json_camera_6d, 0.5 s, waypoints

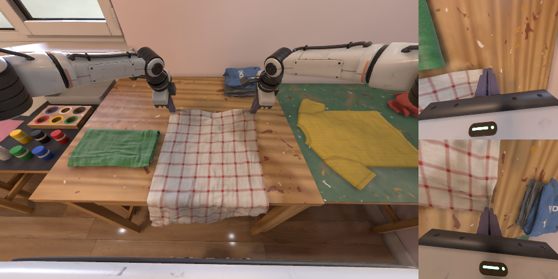R 196 -130 669, 0 33 94, 1 -94 33, 2. L -165 -136 673, 1 32 95, 1 -95 32, 2. Base. Camera 1303, 0 -63 -77
{"right": {"position": [0.196, -0.130, 0.669], "rotation": [-1.000, -0.012, 0.004, 0.013, -0.945, 0.328], "gripper": 0.002}, "left": {"position": [-0.165, -0.136, 0.673], "rotation": [-1.000, -0.008, 0.013, 0.012, -0.949, 0.316], "gripper": 0.002}, "base": [0.000, 0.000, 0.000]}

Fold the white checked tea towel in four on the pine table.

{"right": {"position": [0.195, -0.134, 0.671], "rotation": [-1.000, -0.012, 0.005, 0.013, -0.953, 0.301], "gripper": 0.001}, "left": {"position": [-0.165, -0.139, 0.674], "rotation": [-1.000, -0.009, 0.013, 0.012, -0.953, 0.303], "gripper": 0.005}, "base": [0.000, 0.000, 0.000]}
